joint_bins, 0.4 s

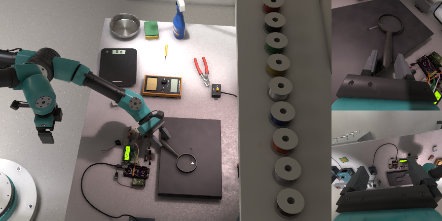R joints -19 22 101 -21 65 30, 571 -185 367, 0 0 -100, 0 100 0, 94. L joints -10 84 31 39 23 109, 942 -34 56, 65 -58 -50, -67 -74 0, 42. Camera 948 -1023 1694, 0 57 -82, 100 3 2

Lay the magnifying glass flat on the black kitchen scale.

128 128 128 128 128 128 255 126 136 112 115 133 143 114
